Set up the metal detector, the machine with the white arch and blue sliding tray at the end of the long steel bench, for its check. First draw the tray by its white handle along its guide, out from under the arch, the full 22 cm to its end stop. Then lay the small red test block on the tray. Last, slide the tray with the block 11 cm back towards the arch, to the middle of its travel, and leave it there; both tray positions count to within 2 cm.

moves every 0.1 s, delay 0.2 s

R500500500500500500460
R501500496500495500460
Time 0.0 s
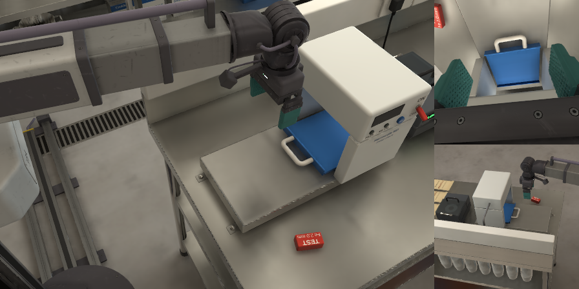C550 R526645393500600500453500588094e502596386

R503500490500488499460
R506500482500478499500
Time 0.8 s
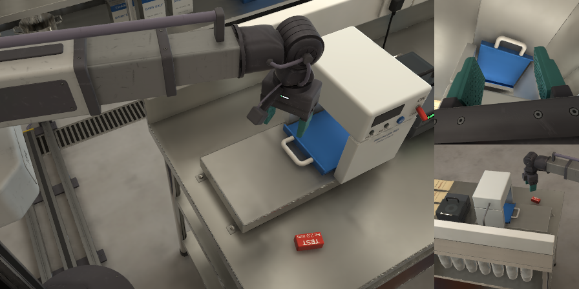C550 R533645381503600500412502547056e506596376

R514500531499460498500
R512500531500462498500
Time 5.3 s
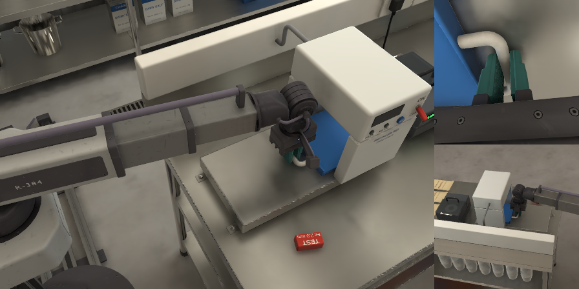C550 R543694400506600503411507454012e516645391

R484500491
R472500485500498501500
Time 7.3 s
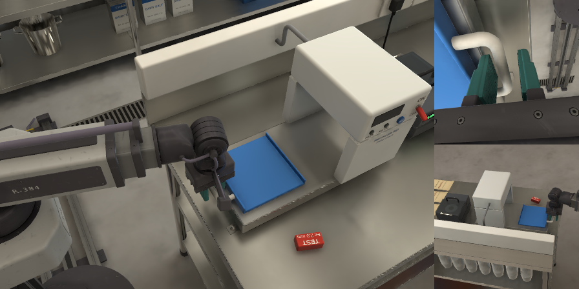C550 R494694374500600500411500453028e469646369

hold
hold
R500496500e500496500
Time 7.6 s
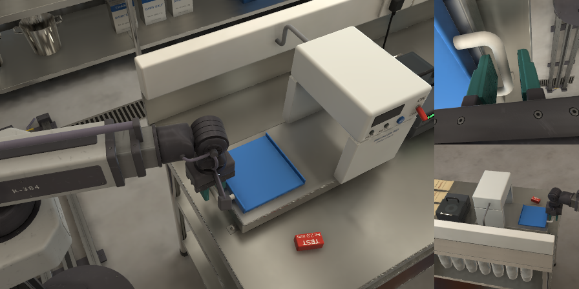C550 R494694374500600500412500453028e470645369

R500489500e500489500
R500482500e500482500
R500482500e500482500
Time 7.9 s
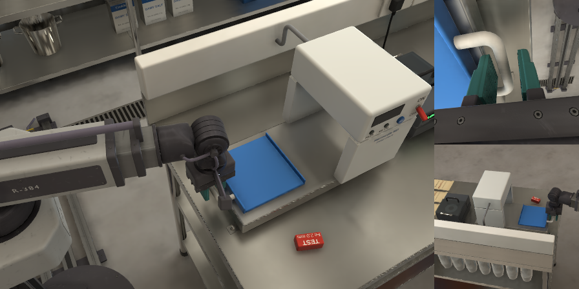C550 R494694374500600500412500453028e470645369

R500488500e500488500
hold
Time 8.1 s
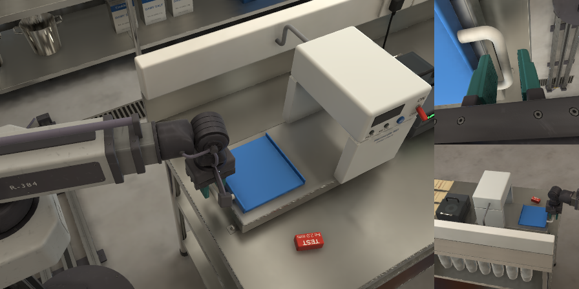C550 R494690374500600500412500453028e470641369

hold
hold
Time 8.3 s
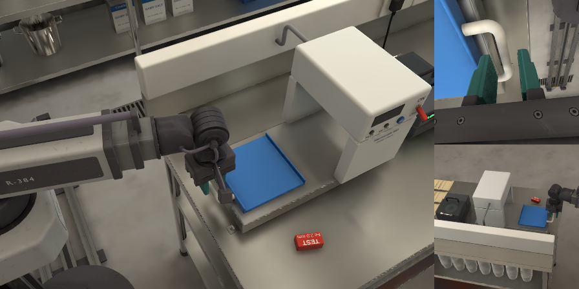C550 R494687374500600500412500453028e470639369

hold
R510500496500502500540
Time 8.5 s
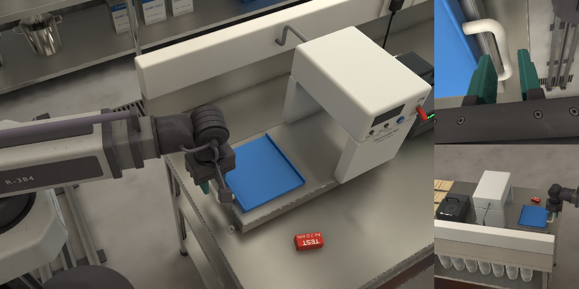C550 R494687374500600500412500453028e470638369

R520500491500504500540
R532500485500506500540
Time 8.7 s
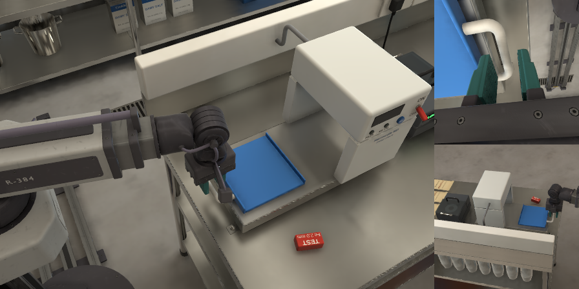C550 R494687374500600500411500453028e470639369

R539500482500507500540
R545500479500508500540
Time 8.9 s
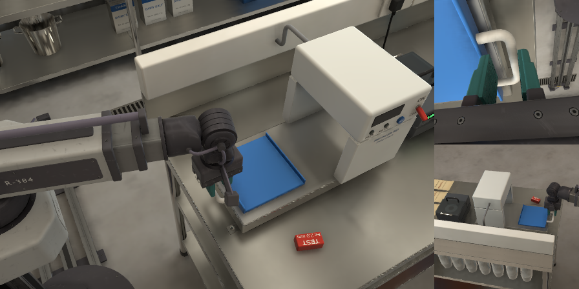C550 R499687372500600500410500456028e473639368

R548500478500509500540
R548500478500509500540
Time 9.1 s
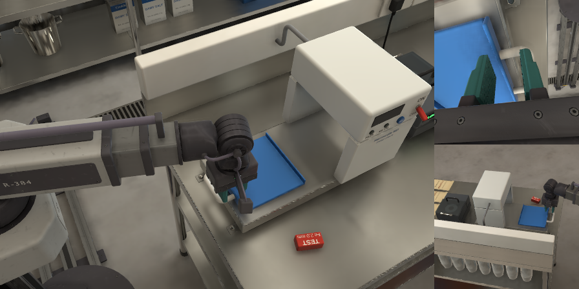C550 R508687368500600500408500461036e481639365

R549500478500509500540
R548500478499509499533
